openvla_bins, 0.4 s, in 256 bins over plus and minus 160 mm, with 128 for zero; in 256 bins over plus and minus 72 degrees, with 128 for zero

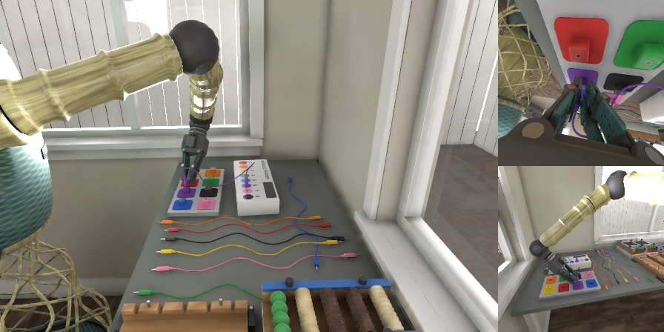R -207 37 1156, -15 95 -28, 97 9 -24, 11. Camera 574, -2 -91 -41

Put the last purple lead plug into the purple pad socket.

128 132 130 128 128 128 0
